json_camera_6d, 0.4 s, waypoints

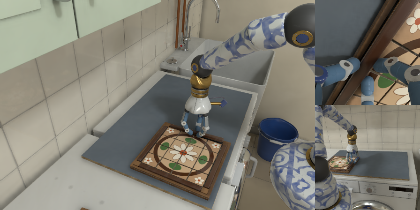R 141 97 960, -2 89 45, -44 39 -81, 20, tips 0 -20 147, 15 9 146, -15 8 146. Base. Camera 651, 2 -83 -55
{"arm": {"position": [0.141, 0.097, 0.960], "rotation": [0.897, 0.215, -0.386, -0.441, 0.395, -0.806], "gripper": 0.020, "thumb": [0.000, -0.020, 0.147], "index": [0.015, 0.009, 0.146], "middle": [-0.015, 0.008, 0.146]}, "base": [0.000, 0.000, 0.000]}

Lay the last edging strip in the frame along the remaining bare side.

{"arm": {"position": [0.139, 0.098, 0.962], "rotation": [0.893, 0.219, -0.392, -0.449, 0.393, -0.803], "gripper": 0.019, "thumb": [0.000, -0.020, 0.147], "index": [0.016, 0.008, 0.146], "middle": [-0.015, 0.008, 0.146]}, "base": [0.000, 0.000, 0.000]}
